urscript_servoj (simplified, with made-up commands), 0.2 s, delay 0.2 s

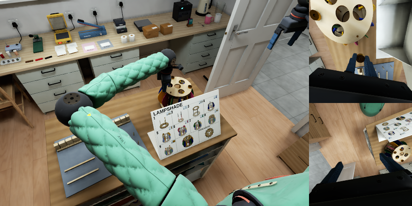R joints 144 64 -121 113 -63 98 -135, 630 -394 535, 0 0 -100, 0 100 0, 110. L joints 97 37 -99 101 94 -84 141, 789 105 238, 0 0 -100, -97 23 0, 23. Torso joints 751. Base. Camera 107 410 970, 61 -22 -76, -31 -95 3
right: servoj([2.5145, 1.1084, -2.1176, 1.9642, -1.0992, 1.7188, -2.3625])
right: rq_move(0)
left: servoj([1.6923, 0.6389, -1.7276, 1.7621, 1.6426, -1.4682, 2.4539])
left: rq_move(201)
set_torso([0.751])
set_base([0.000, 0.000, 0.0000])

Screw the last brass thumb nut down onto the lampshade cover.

right: servoj([2.5156, 1.1060, -2.1163, 1.9662, -1.0973, 1.7185, -2.3587])
left: servoj([1.6774, 0.5430, -1.7175, 1.7025, 1.6400, -1.4622, 2.6308])
left: rq_move(227)
set_base([0.000, 0.000, 0.0002])
